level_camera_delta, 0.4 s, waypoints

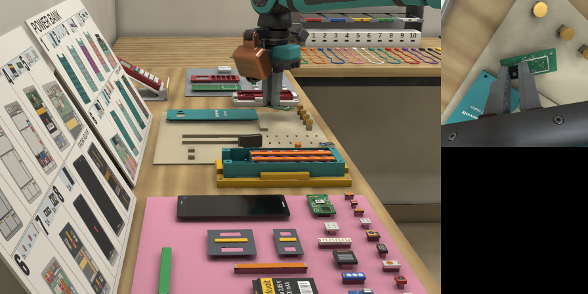R 114 343 1383, 0 100 0, 79 0 -61, 11. Camera 1208, 0 31 95, 100 -1 0

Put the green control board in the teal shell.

R486440441500517500489
